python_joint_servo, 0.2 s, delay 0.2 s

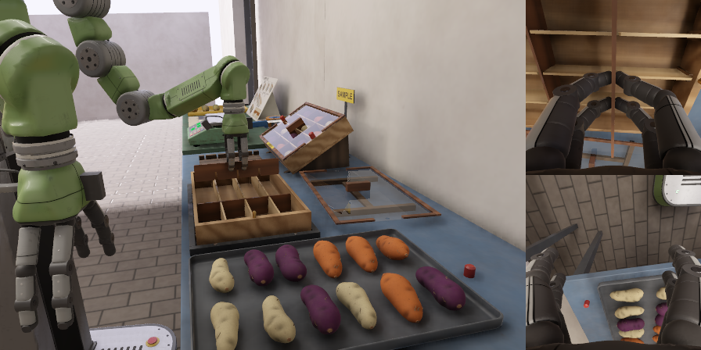R joints 60 -20 67 61 126 140 -24, 275 -538 145, 0 0 -100, 0 100 0, 126, tips 18 -74 147, 18 74 147, -18 74 147, -18 -74 147. L joints -19 10 13 90 123 147 58, 481 46 108, 0 -5 -100, -13 99 -5, 0, tips 19 6 145, 18 -6 146, -18 -6 146, -18 7 145. Torso joints 789. Base. Camera 489 -951 398, 6 95 -31, 100 -8 -4
right.servo_j([1.052, -0.342, 1.170, 1.073, 2.197, 2.446, -0.425])
right.gripper.move(0.126)
right.move_thumb(0.018, -0.074, 0.147)
right.move_index(0.018, 0.074, 0.147)
right.move_middle(-0.018, 0.074, 0.147)
right.move_ring(-0.018, -0.074, 0.147)
left.servo_j([-0.334, 0.179, 0.232, 1.565, 2.149, 2.574, 1.009])
left.gripper.move(0.000)
left.move_thumb(0.019, 0.006, 0.145)
left.move_index(0.018, -0.006, 0.146)
left.move_middle(-0.018, -0.006, 0.146)
left.move_ring(-0.018, 0.007, 0.145)
torso.move(0.789)
base.move(0.000, 0.000, 0.000)

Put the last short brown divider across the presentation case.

left.servo_j([-0.337, 0.184, 0.207, 1.561, 2.178, 2.526, 1.038])
left.move_thumb(0.019, -0.030, 0.117)
left.move_index(0.018, 0.044, 0.098)
left.move_middle(-0.018, 0.044, 0.098)
left.move_ring(-0.018, -0.041, 0.100)
